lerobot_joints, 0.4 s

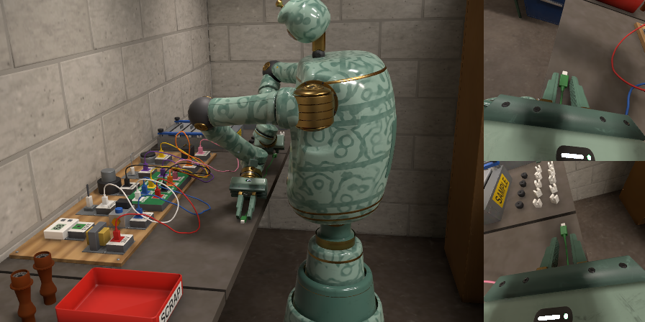R joints 99 53 -145 135 108 -141 59, 261 -428 45, 0 -82 -57, -100 0 0, 23. L joints 94 -9 -134 108 141 -123 69, 265 150 19, 2 82 -58, 100 -1 1, 23. Torso joints 362. Base. Camera -35 1532 641, 20 -93 -31, -98 -20 -4
{"right_j1.pos": 98.6, "right_j2.pos": 53.2, "right_j3.pos": -144.6, "right_j4.pos": 134.9, "right_j5.pos": 107.5, "right_j6.pos": -140.9, "right_j7.pos": 58.6, "right_grip.pos": 21, "left_j1.pos": 93.7, "left_j2.pos": -8.8, "left_j3.pos": -133.7, "left_j4.pos": 108.2, "left_j5.pos": 140.7, "left_j6.pos": -122.6, "left_j7.pos": 68.9, "left_grip.pos": 21, "t1.pos": 361.9, "forward.pos": 0.0, "left.pos": 0.0, "turn_left.pos": 0.0}

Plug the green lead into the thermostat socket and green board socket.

{"right_j1.pos": 98.3, "right_j2.pos": 55.3, "right_j3.pos": -144.2, "right_j4.pos": 133.8, "right_j5.pos": 105.7, "right_j6.pos": -140.0, "right_j7.pos": 56.1, "right_grip.pos": 21, "left_j1.pos": 93.7, "left_j2.pos": -9.0, "left_j3.pos": -133.7, "left_j4.pos": 108.2, "left_j5.pos": 140.9, "left_j6.pos": -122.5, "left_j7.pos": 69.0, "left_grip.pos": 21, "t1.pos": 361.4, "forward.pos": 0.1, "left.pos": 0.1, "turn_left.pos": 0.0}
